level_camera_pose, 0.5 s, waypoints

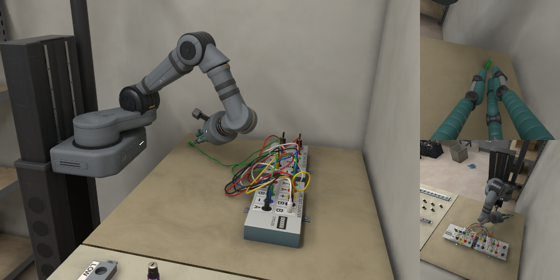R -35 471 1227, -42 50 76, -23 -87 44, 14. Base. Camera 1340, 0 36 93, 100 -1 0
R491618557458550576477413544014 B500500500

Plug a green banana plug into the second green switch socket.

R486626566459550576476414544014
